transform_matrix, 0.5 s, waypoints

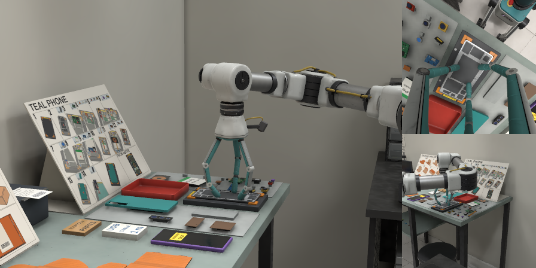R 544 -133 25, 0 0 -100, 0 100 0, 53, tips 0 -33 199, 29 16 199, -29 16 199. Base. Camera 153 1343 476, 30 -93 -19, -95 -30 0
matrix: -1.000 0.005 0.003 0.544 0.005 1.000 -0.003 -0.133 -0.003 -0.003 -1.000 0.025; gripper: 0.053; thumb: 0.000 -0.033 0.199; index: 0.029 0.016 0.199; middle: -0.029 0.016 0.199
base: 0.000 0.000 0.000

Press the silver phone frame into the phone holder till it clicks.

matrix: -1.000 0.006 -0.010 0.545 0.006 1.000 -0.004 -0.134 0.010 -0.004 -1.000 0.029; gripper: 0.061; thumb: 0.000 -0.036 0.200; index: 0.033 0.020 0.201; middle: -0.031 0.019 0.201
base: 0.001 0.000 0.001
